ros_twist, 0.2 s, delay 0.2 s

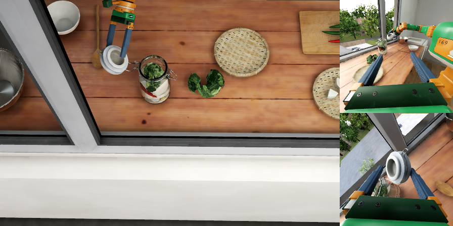R 319 -572 1050, 43 -74 -52, -84 -12 -53, 77. L 407 69 1101, -23 -97 -7, -96 22 15, 80. Camera 1081 -1009 2533, -29 26 -92, 69 72 -2

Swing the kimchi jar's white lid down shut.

right_twist: {linear: {x: 0.050, y: 0.061, z: 0.083}, angular: {x: -0.35, y: 0.77, z: 0.62}}
right_gripper: {position: 0.073}
left_twist: {linear: {x: 0.000, y: 0.000, z: 0.000}, angular: {x: 0.00, y: 0.00, z: 0.00}}
left_gripper: {position: 0.080}
